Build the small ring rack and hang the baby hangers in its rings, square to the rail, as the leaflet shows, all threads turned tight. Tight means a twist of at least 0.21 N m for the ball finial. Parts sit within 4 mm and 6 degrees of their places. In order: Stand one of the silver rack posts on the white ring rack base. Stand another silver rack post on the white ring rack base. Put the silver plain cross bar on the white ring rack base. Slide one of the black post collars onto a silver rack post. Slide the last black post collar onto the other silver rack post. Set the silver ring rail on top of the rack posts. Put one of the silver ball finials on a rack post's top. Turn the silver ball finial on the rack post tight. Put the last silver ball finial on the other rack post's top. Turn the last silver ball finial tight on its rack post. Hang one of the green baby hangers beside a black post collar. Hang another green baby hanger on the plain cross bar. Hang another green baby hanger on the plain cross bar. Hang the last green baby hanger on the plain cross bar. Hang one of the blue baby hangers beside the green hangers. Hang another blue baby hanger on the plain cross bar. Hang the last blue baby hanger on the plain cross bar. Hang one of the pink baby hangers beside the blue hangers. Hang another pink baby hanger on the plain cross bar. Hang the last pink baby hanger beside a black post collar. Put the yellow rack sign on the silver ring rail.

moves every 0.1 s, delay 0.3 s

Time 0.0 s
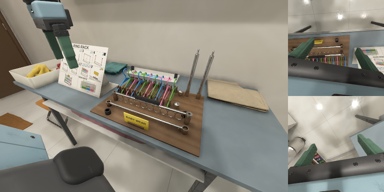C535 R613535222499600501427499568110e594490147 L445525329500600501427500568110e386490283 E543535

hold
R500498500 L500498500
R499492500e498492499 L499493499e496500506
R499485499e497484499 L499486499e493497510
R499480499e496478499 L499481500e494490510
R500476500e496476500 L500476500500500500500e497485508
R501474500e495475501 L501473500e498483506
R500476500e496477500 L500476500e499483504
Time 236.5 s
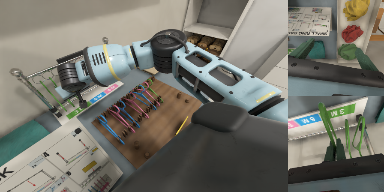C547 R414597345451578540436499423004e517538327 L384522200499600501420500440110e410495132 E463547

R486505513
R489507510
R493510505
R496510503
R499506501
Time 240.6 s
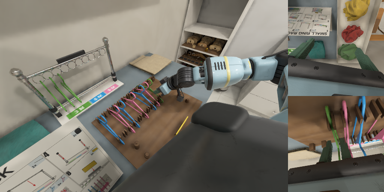C547 R517618369450577540435498424021e611545322 L384522200499600501420500440110e410495133 E463547

R495508504
R498502501
R500500500
hold
hold
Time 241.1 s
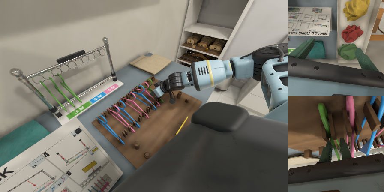C547 R512625372450577540435498424021e603546327 L384522200499600501420500440110e410495133 E463547

hold
R500500500500500500478
hold
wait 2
R500496500
R500489500
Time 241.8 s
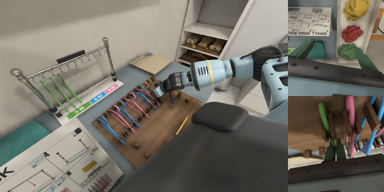C547 R512625372450577540435498424005e603546327 L384522200499600501420500440110e410495133 E463547

R500478500
R500467500
R499457501
R499450504
R496448511
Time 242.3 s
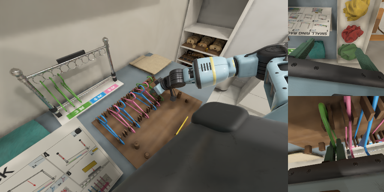C547 R512617372450577540435498424004e606544326 L384522200499600501420500440110e410495133 E463547

R491448520e494484505
R482456522e482482510
R472468518e475483514
R463482507501500499500
R453490494
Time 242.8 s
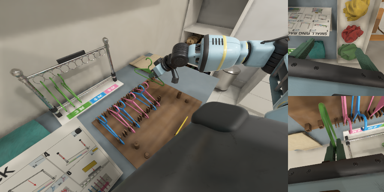C547 R508591379450577540436498424004e605537326 L384522200499600501420500440110e409496133 E463547

R447496481
R445501473e454489515
R446503469e454489512
R447503466e451494510
R448504465e451495507
